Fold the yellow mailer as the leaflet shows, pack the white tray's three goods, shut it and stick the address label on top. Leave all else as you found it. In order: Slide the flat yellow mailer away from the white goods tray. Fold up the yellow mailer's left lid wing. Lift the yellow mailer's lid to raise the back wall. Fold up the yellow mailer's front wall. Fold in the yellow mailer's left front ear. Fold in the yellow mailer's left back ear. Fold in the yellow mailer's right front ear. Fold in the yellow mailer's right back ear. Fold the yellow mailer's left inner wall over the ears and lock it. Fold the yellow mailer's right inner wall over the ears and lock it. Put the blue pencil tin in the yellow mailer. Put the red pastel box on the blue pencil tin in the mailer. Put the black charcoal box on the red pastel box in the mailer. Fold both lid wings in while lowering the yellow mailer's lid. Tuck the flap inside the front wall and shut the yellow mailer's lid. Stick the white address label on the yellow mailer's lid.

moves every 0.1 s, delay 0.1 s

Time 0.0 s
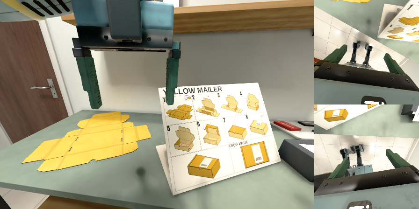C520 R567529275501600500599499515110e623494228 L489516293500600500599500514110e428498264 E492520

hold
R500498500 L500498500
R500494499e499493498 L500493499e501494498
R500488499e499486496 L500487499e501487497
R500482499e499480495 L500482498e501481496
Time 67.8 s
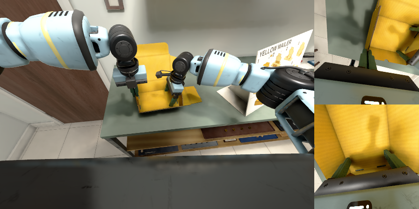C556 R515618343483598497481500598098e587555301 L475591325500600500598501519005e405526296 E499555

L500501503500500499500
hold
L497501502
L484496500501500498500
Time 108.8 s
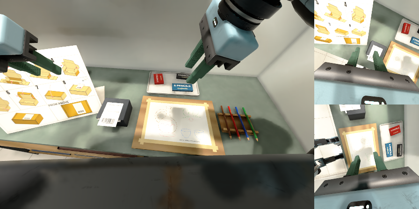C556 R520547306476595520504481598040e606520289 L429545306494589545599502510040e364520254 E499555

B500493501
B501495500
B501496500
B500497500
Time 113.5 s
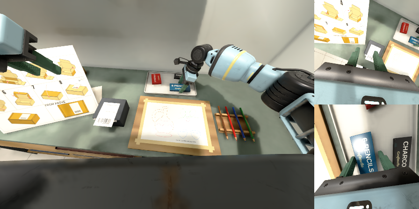C556 R534617361476597501504500600066e592557298 L429545306494589545599502510040e364519254 E499555

hold
R500501500500500500497
hold
R500501500500500500497
hold
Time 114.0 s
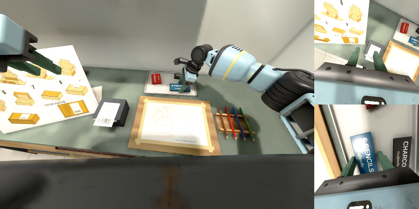C556 R534617361476597501504500600061e593557298 L429545306494589545599502510040e364519254 E499555

R500501500500500500497
hold
R500501500500500500497
hold
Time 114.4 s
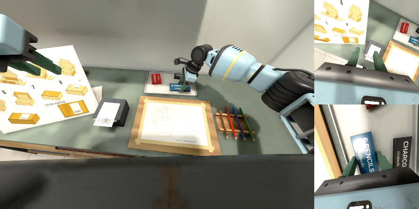C556 R534617361476597501504500600056e593557298 L429545306494589545599502510040e364519254 E499555

R500501500500500500497
hold
R500501500500500500497
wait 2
R500484500 L500500500500500500537
R500468499
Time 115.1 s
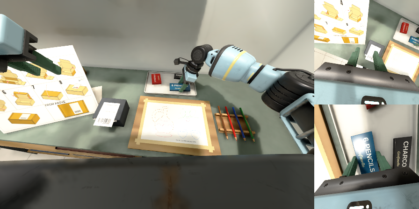C556 R534615360476597501504500600055e593556298 L429545306494589545599502510044e364519254 E499555

R497458492
R495459481501499500500
R492462468503498500500e521482492
R489467457504498500500e524484489 L503502503
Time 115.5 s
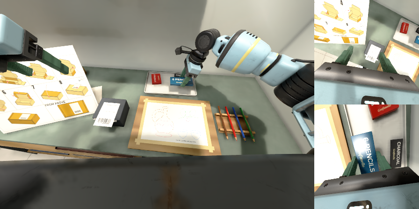C556 R532598353476597503503497600055e599549296 L429545306494589545599502510077e364520254 E499555

R488469451504497500500e522485489 L516515516
R488468451504497500500e518484490 L529529532
R489465456504497500500 L536536539
R489460460504497500500 L537536540500500499500
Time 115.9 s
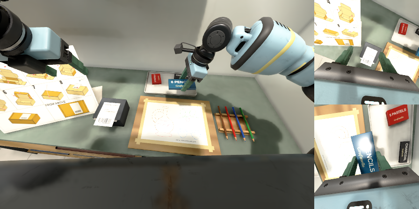C556 R527584332476597510499490599055e607542292 L439556317493589544599502510077e371520267 E499555

R490456462504497500500 L537536539
R491452465504497500500 L537535539
R491450468504496500500e498471498 L538534540e537511534
R491450469504496500500e495468498 L539532542e539511533
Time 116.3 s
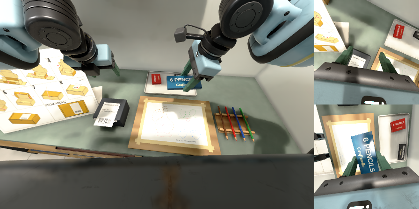C556 R523564317476596515495483598055e608532291 L455571334494590544599501510077e386524283 E499555

R492450469504497500500 L540528543e544510531
R492453471504497500500 L541524544500500499500
R495470481 L542522545
L542521545
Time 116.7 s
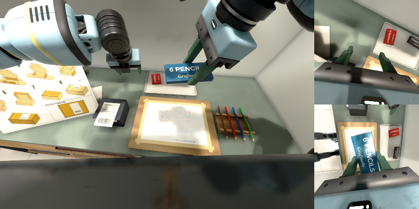C556 R520545306475595520491477597055e606520290 L472582353495590543599501510077e406530296 E499555

L543520546
R500501501500500500500 L542519545
R500500500 L536517539501501499500e553513508
L530514532
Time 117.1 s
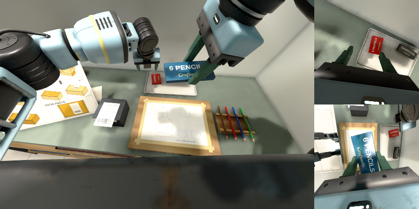C556 R520545306476595520491478597055e605520290 L490591371495590543599501510077e430537302 E499555

L526511529
L517507518
hold
hold
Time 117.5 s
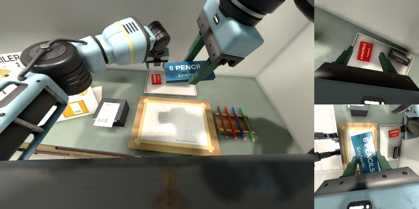C556 R520545306475595520491478597055e605520290 L497594379496590544600500510077e444540302 E499555

hold
hold
hold
L500500501
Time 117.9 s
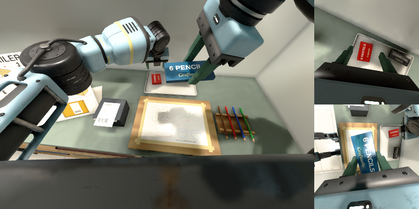C556 R520545306475595520491478597055e605520290 L497594379496590544600500510077e443540302 E499555

R500500500 L500499501
hold
hold
hold
L501516500500500500503
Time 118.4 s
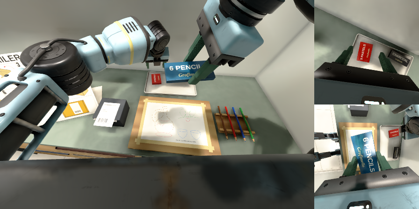C556 R520545306475595520491478597055e605520290 L497593380496590544600500510077e444540302 E499555

L502531500
L503538500499501500500
L502534500
L501530500
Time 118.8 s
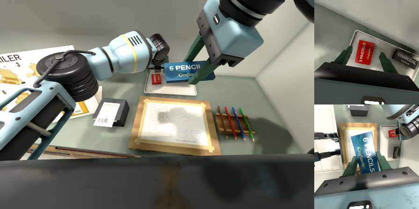C556 R520545306475595520491478597055e605520290 L498608380496590543600500509080e446548301 E499555

L500523500e504509499
L500517500
L500512500
L500507500
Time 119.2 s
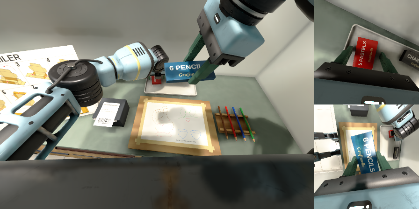C556 R520545306475595520491478597055e605520290 L498615380496590543600500509080e448552301 E499555

hold
L500502500
hold
L500502500500501500497
hold
